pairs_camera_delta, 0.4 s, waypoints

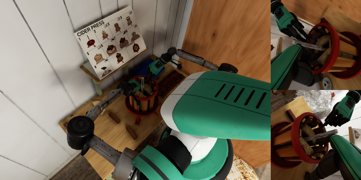R 116 -95 1154, -23 38 90, -71 57 -42, 96, tips 15 -12 123, 23 101 126, 6 105 125, -10 40 66, -22 40 59. L -17 17 1076, -23 37 90, -71 57 -41, 15, tips 15 -26 125, 15 -68 126, 6 -44 74, -10 -40 66, -22 -39 60. Base. Camera 1168, -1 -60 -80

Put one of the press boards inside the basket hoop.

R: position x=+2 y=-18 z=-18 rotation rx=-0.9 ry=+4.9 rz=+5.4 grip=-19 thumb thumb_x=+0 thumb_y=+13 thumb_z=+2 index index_x=+0 index_y=-9 index_z=+0 middle middle_x=+0 middle_y=-15 middle_z=+0 little little_x=+1 little_y=+0 little_z=+0 | L: position x=-18 y=+15 z=-19 rotation rx=-0.6 ry=-0.6 rz=-2.3 grip=-1 thumb thumb_x=+0 thumb_y=+1 thumb_z=+0 index index_x=+0 index_y=+0 index_z=+0 middle middle_x=+0 middle_y=+0 middle_z=+0 ring ring_x=+0 ring_y=+0 ring_z=+0 little little_x=+0 little_y=+0 little_z=+0 | base forward=+0 left=+0 turn_left=+0.0
